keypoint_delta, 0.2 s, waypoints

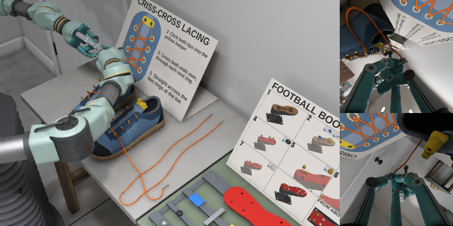R -211 815 1138, -28 27 92, -94 15 -32, 0, tips 0 -11 148, 5 1 144, -5 1 144. L -230 817 1149, 83 24 -51, 55 -13 83, 18, tips 0 -28 101, 12 -7 147, -7 -6 144. Base. Camera 1000, 0 70 72, 100 0 0

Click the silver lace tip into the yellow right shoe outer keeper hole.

R505523498494458507485457504t500505498i485498492m514497491 L499499499503500506498501498t500500500i501500500m493499503 B500501500
